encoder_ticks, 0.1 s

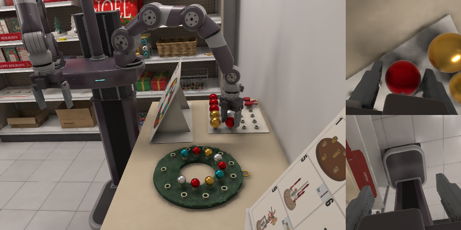R joints -29 9 28 109 0 35 29, 349 -28 262, 0 0 -100, 0 -100 0, 94. L joints 81 56 27 71 0 27 -126, 132 627 45, 0 -1 -100, -71 -70 1, 61. Torso joints 820. Base. Camera 1136 501 616, -88 -12 -46, -9 99 -8
1720,2148,2361,3287,2049,2444,2375,94,2966,2685,2351,2859,2051,2350,611,61,820,0,0,2048

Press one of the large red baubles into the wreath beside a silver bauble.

1720,2148,2361,3287,2049,2444,2375,94,2966,2690,2352,2856,2051,2345,611,61,820,0,0,2048
